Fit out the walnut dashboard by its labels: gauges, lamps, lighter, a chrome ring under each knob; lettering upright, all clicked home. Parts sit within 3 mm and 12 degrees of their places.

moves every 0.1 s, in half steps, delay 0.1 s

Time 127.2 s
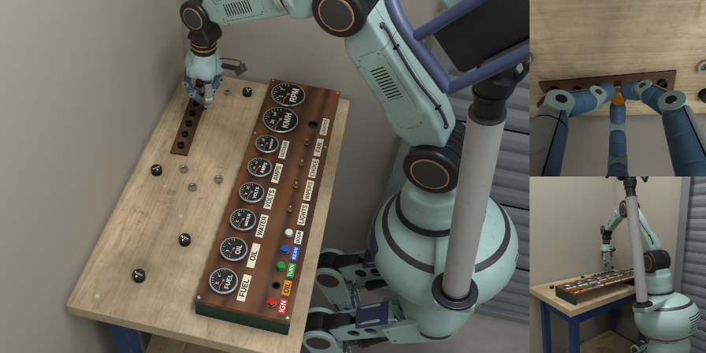C549 R476743522500600501429500429009t500489645i511506646m487507646e545643483

R541496384
R541496384
R539496384500502498500
R541496382m535481470
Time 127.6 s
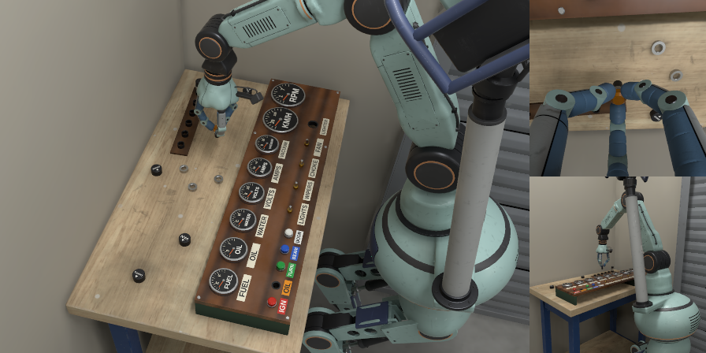C549 R485742497499600501429500430009t500489645i511506646m487507646e556633471

R541496382
R540496386498502498500
R539494384
R539494384
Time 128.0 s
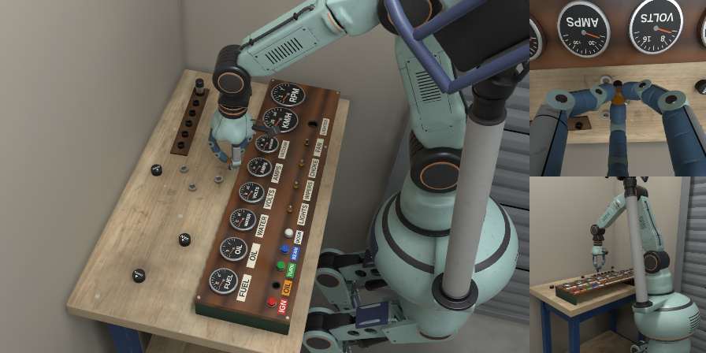C549 R494741471500600501427501431009t500489645i511506646m487508646e566628463

R539496384
R539496384498502498500
R539494382
R539496382498502500500
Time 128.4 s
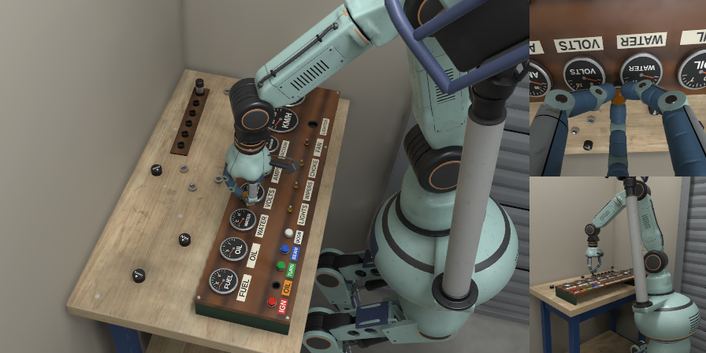C549 R503740445500600501427501432009t500489645i511506646m487508646e572626460

R539496382
R539496382498502498500
R536498389
R532502398
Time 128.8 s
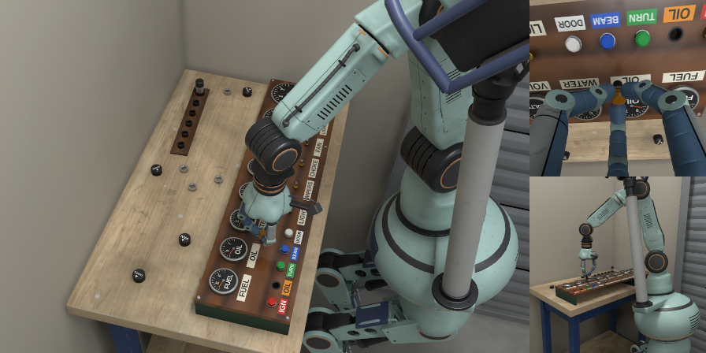C549 R512739420499600501426500433009t500489645i511506646m487508646e573625457

R524504425
R514506452
R505504478
hold
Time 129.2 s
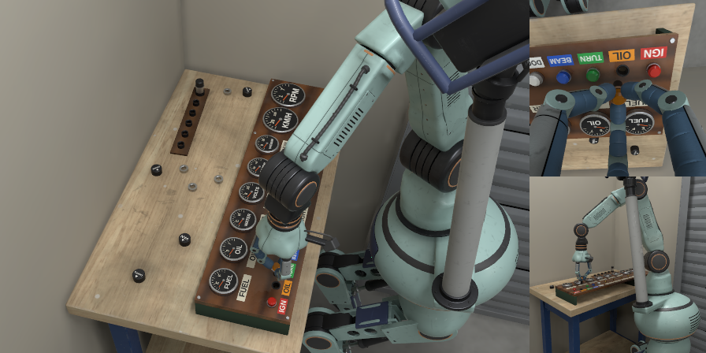C549 R518739403500600501426500433009t500489645i511506646m487508646e570626452

hold
hold
R500514500497500503500
R502530500495500507500
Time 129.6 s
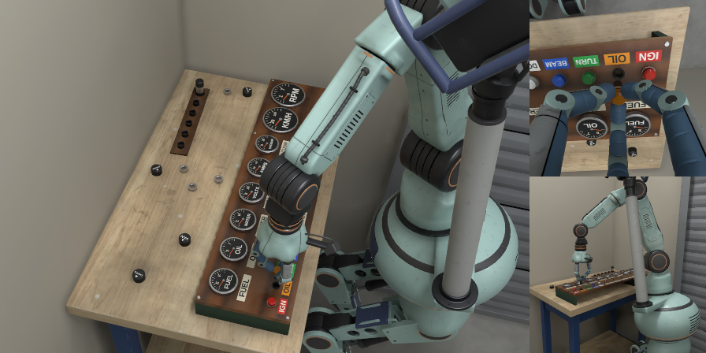C549 R518740402500600500426500433009t500489645i511506646m487508646e570627451

R504534499t500526482i464481467m535481469
R502532500
R500536500
R500540500
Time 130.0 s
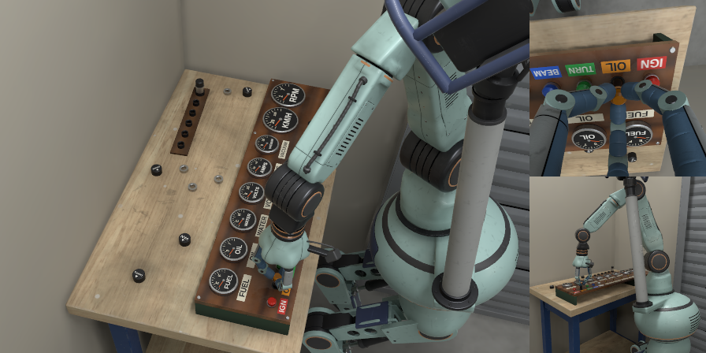C549 R518746402497600498426497433009t500489645i511507646m487508646e568627450

R500536500
R500530500
R500530500t500526482i465480469m534480471
R500526500
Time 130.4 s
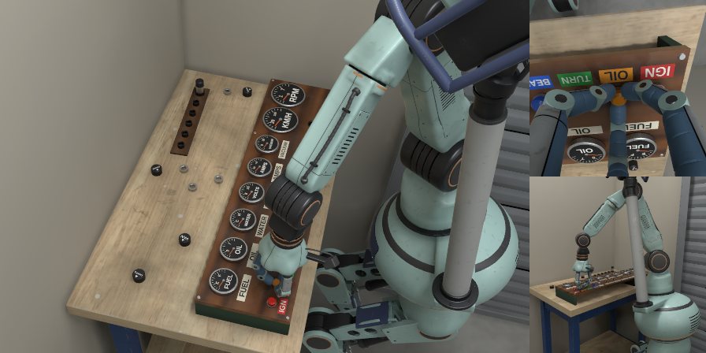C549 R518752402496600498426496433009t500489645i510507645m487508645e565629448

R500520500
R500512500
R500504500
R500498500
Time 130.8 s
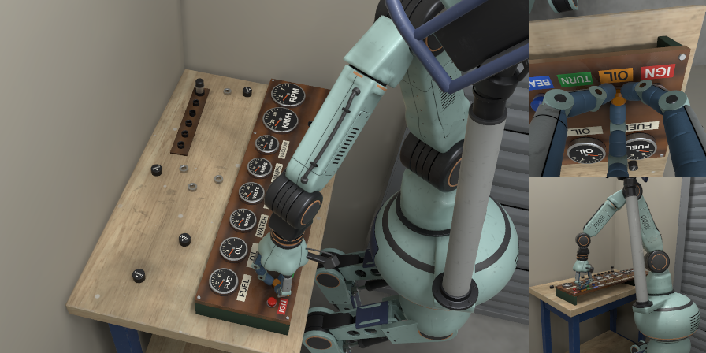C549 R518752402496600498426496433009t500489645i510506645m487507645e566629448

R500496500
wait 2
R500496500t500514492i480488487m519489488
R500492500t500501500i499500500m501500500
R500480500t500498500i502501500m498501500
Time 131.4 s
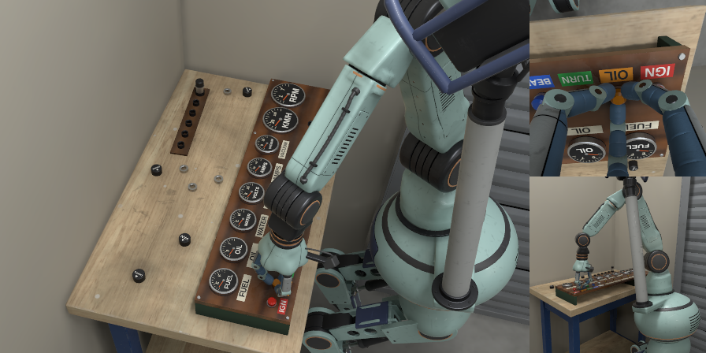C549 R518751402497600498426496433010t500488645i511506646m487508646e566629448

R499466504t500496499i503502499m497502499
R493466530t500489500i510506500m491505500
R481476560t500488501m492505501
R471486591500502500500i508505501
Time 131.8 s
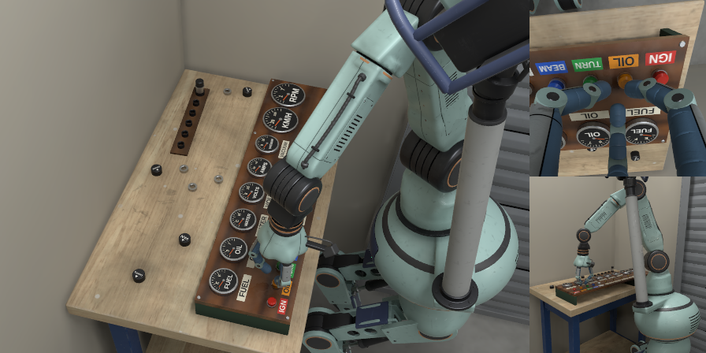C549 R517745406497600498426496433024t500481645i517510646m482511646e569627451

R466494610500504500500t500496501
R462500621502506500500i502501500
R460504622502506500500m499500500
R461504619502504500500t500499500
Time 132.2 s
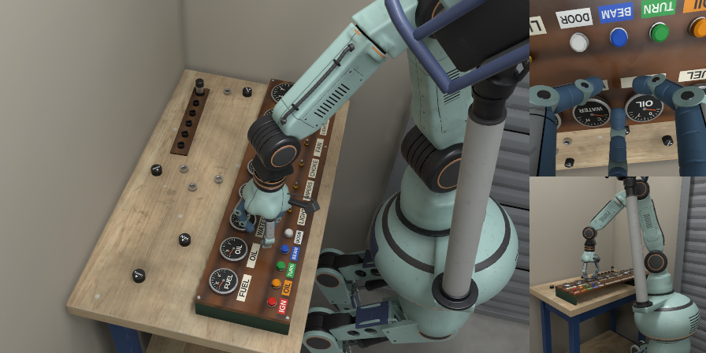C549 R509744430497600498424496435035t500474646i522513647m478513646e573625458

R462504621502504500500
R462504623504506499500
R460506622504506499500
R460506620502506500500
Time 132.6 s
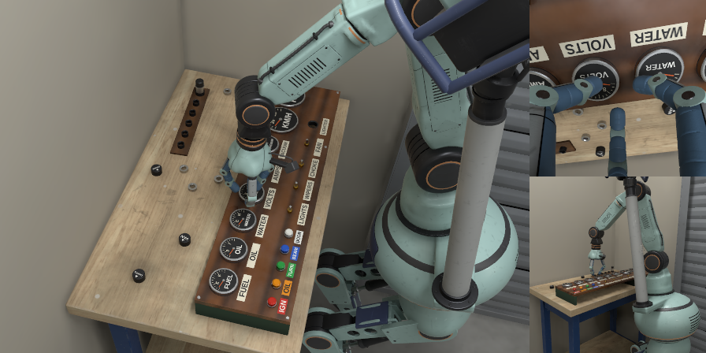C549 R501745457498600498421497438036t500473646i523513647m477513646e571626461

R460506624502506500500
R460504622504504499500
R461504619504504499500
R460506620502506500500
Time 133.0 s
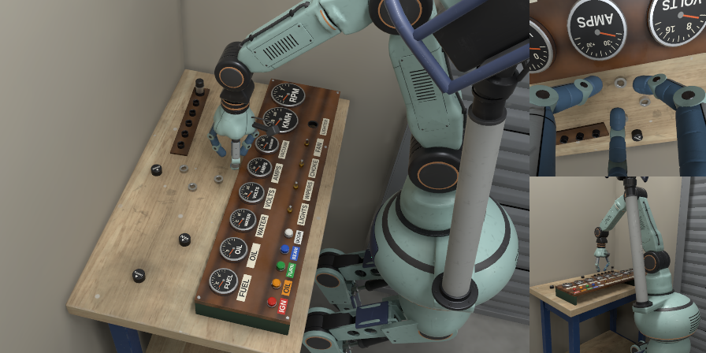C549 R493745484499600498419498441036t500473646i523513647m477513646e563630466

R460506624502506500500
R460504622502506500500
R460504622
R460506622504504499500
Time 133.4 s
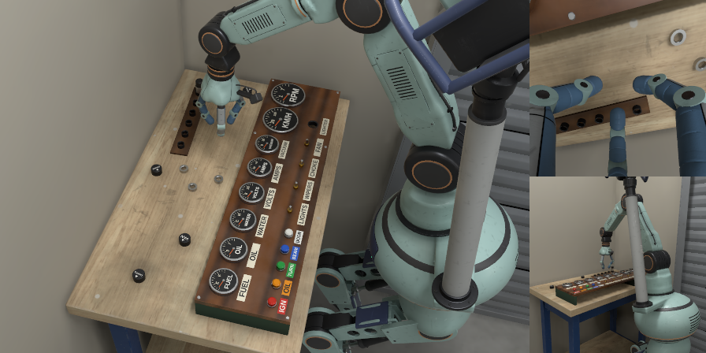C549 R484746511499600498417498445036t500473646i523513647m477513646e553637476

R458506624504506499500
R458506624502506500500
R461506619502504502500
R463508615502504502500
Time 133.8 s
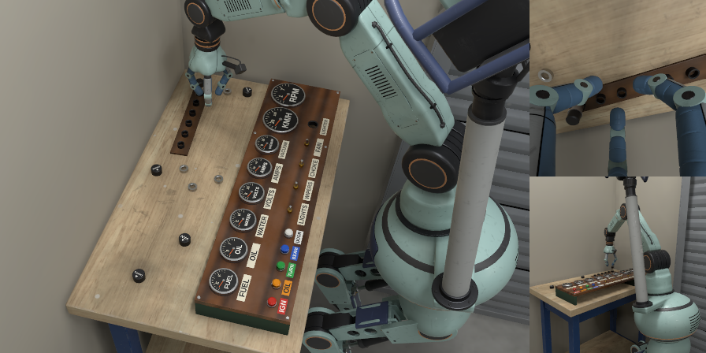C549 R476747538500600499415500448036t500473646i523513647m477513646e543648490

R466508604
R473512580502502500500
R484512547
R492506520
